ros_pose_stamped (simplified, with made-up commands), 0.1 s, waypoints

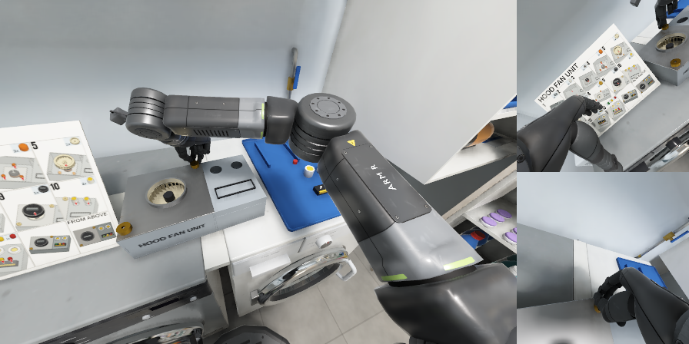R 588 3 109, 1 1 -100, 84 -55 1, 0, tips 29 52 117, 24 57 125, 6 60 125, -10 43 56, -22 42 51. L 333 422 203, 0 0 -100, -100 9 0, 96, tips 15 12 123, 21 -106 124, 4 -106 125, -13 -107 122, -28 -104 102. Base. Head -20 35. Camera 145 -27 446, 68 -28 -67, -34 -94 5
right_pose: {position: {x: 0.5879, y: 0.0033, z: 0.1086}, orientation: {x: -0.880, y: -0.476, z: -0.006, w: 0.001}}
right_gripper: {position: 0.0000}
right_thumb: {thumb_x: 0.0286, thumb_y: 0.0517, thumb_z: 0.1170}
right_index: {index_x: 0.0235, index_y: 0.0569, index_z: 0.1246}
right_middle: {middle_x: 0.0058, middle_y: 0.0600, middle_z: 0.1247}
right_ring: {ring_x: -0.0101, ring_y: 0.0431, ring_z: 0.0559}
right_little: {little_x: -0.0219, little_y: 0.0417, little_z: 0.0508}
left_pose: {position: {x: 0.3327, y: 0.4222, z: 0.2034}, orientation: {x: 0.674, y: -0.739, z: 0.000, w: 0.001}}
left_gripper: {position: 0.0960}
left_thumb: {thumb_x: 0.0151, thumb_y: 0.0120, thumb_z: 0.1231}
left_index: {index_x: 0.0211, index_y: -0.1057, index_z: 0.1242}
left_middle: {middle_x: 0.0040, middle_y: -0.1062, middle_z: 0.1253}
left_ring: {ring_x: -0.0125, ring_y: -0.1069, ring_z: 0.1215}
left_little: {little_x: -0.0281, little_y: -0.1044, little_z: 0.1022}
base: {forward: 0.0000, left: 0.0000, turn_left: 0.000}
head: {pan: -0.350, tilt: 0.610}

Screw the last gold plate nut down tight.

right_pose: {position: {x: 0.5813, y: 0.0041, z: 0.1081}, orientation: {x: -0.894, y: -0.449, z: -0.003, w: 0.003}}
right_gripper: {position: 0.0007}
right_thumb: {thumb_x: 0.0156, thumb_y: 0.0394, thumb_z: 0.1225}
right_index: {index_x: 0.0228, index_y: 0.0550, index_z: 0.1248}
right_middle: {middle_x: 0.0058, middle_y: 0.0570, middle_z: 0.1237}
right_ring: {ring_x: -0.0102, ring_y: 0.0434, ring_z: 0.0557}
right_little: {little_x: -0.0211, little_y: 0.0406, little_z: 0.0523}
left_pose: {position: {x: 0.3325, y: 0.4224, z: 0.2034}, orientation: {x: 0.677, y: -0.736, z: 0.003, w: 0.000}}
base: {forward: -0.0005, left: -0.0001, turn_left: -0.001}
head: {pan: -0.341, tilt: 0.611}
